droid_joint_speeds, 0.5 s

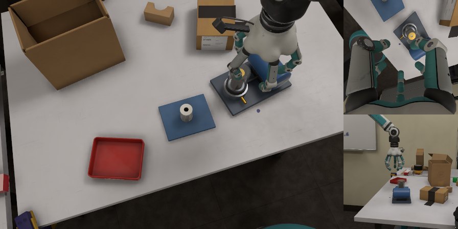R joints 0 41 91 0 48 88, 650 -4 217, -1 0 -100, 2 -100 0, 80, tips 0 -50 147, 44 -15 146, 27 38 146, -27 38 146, -44 -15 146. Torso joints 746. Camera 386 280 791, 38 -10 -92, -39 -92 -6

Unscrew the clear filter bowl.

[-0.03, 0.24, -0.37, 0.00, 0.14, 1.95, 0.46, 0.000, 0.002, 0.000, 0.000, 0.000, 0.000, 0.000, 0.000, 0.000, 0.000, 0.000, 0.000, 0.000, 0.000, 0.000, 0.000]
